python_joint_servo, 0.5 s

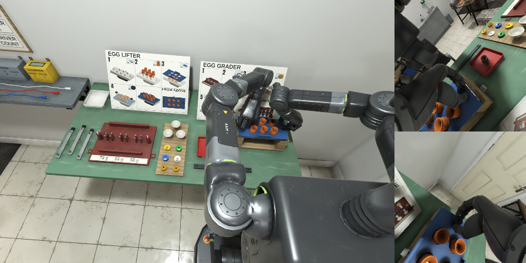R joints 93 11 -108 83 81 -108 159, 474 -103 125, 1 0 -100, 3 -100 0, 20, tips 16 29 124, 24 63 125, 6 64 125, -10 43 56, -22 42 51. L joints 89 6 -106 50 116 -111 -153, 477 98 125, 0 1 -100, 95 -30 0, 18, tips 15 -29 124, 24 -61 125, 7 -64 125, -10 -43 56, -22 -42 51. Torso joints 365. Base. Camera -103 303 842, 58 0 -81, 6 -100 4
right.servo_j([1.624, 0.197, -1.878, 1.454, 1.420, -1.879, 2.774])
right.gripper.move(0.020)
right.move_thumb(0.016, 0.029, 0.124)
right.move_index(0.024, 0.063, 0.125)
right.move_middle(0.006, 0.064, 0.125)
right.move_ring(-0.010, 0.043, 0.056)
right.move_little(-0.022, 0.042, 0.051)
left.servo_j([1.561, 0.105, -1.856, 0.874, 2.021, -1.931, -2.679])
left.gripper.move(0.018)
left.move_thumb(0.015, -0.029, 0.124)
left.move_index(0.024, -0.061, 0.125)
left.move_middle(0.007, -0.064, 0.125)
left.move_ring(-0.010, -0.043, 0.056)
left.move_little(-0.022, -0.042, 0.051)
torso.move(0.365)
base.move(0.000, 0.000, 0.000)

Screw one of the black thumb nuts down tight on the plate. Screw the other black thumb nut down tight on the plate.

right.servo_j([1.628, 0.200, -1.882, 1.471, 1.406, -1.870, 2.749])
right.gripper.move(0.023)
right.move_thumb(0.015, 0.026, 0.124)
right.move_index(0.023, 0.066, 0.125)
right.move_middle(0.006, 0.066, 0.125)
right.move_ring(-0.010, 0.042, 0.056)
left.servo_j([1.556, 0.111, -1.846, 0.870, 2.036, -1.927, -2.637])
left.gripper.move(0.022)
left.move_thumb(0.015, -0.027, 0.124)
left.move_index(0.024, -0.064, 0.125)
left.move_middle(0.007, -0.066, 0.125)
left.move_ring(-0.011, -0.042, 0.056)
left.move_little(-0.021, -0.041, 0.051)
